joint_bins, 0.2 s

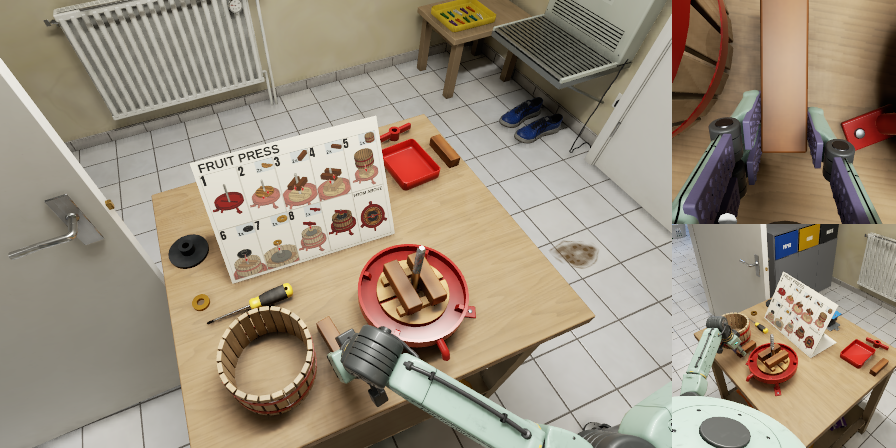R joints -79 86 74 64 -90 -85 31, 741 456 39, 35 -10 -93, -26 -97 0, 31. Torso joints 590. Base. Camera 532 647 857, 45 -41 -80, -71 -70 -4

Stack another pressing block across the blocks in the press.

123 138 125 143 129 125 89 46 126 128 128 128
